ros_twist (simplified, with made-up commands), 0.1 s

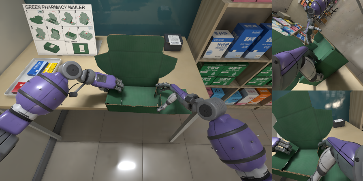R 447 -106 70, 8 74 -67, 99 -10 1, 96, tips 15 -18 120, 26 112 121, 4 110 124, -12 104 122. L 499 114 52, 27 -14 -95, 2 99 -14, 40, tips 15 -22 124, 21 -76 125, 4 -76 125, -12 -73 122. Base. Head 0 54. Camera 141 0 545, 59 0 -81, 0 -100 0

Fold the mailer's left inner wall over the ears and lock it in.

right_twist: {linear: {x: 0.000, y: -0.009, z: 0.009}, angular: {x: 0.00, y: 0.00, z: 0.00}}
right_gripper: {position: 0.096}
right_thumb: {thumb_x: 0.000, thumb_y: -0.020, thumb_z: 0.000}
right_index: {index_x: 0.002, index_y: 0.029, index_z: -0.010}
right_middle: {middle_x: 0.000, middle_y: 0.030, middle_z: -0.010}
right_ring: {ring_x: 0.000, ring_y: 0.060, ring_z: -0.020}
left_twist: {linear: {x: -0.002, y: 0.007, z: -0.035}, angular: {x: 0.58, y: -0.23, z: 0.12}}
left_gripper: {position: 0.031}
left_thumb: {thumb_x: 0.001, thumb_y: -0.020, thumb_z: 0.000}
left_index: {index_x: 0.000, index_y: 0.000, index_z: 0.000}
left_middle: {middle_x: 0.000, middle_y: 0.000, middle_z: 0.000}
left_ring: {ring_x: 0.000, ring_y: 0.000, ring_z: 0.000}
cmd_vel: {linear: {x: 0.000, y: 0.000}, angular: {z: 0.00}}
head: {pan: 0.00, tilt: 0.00}
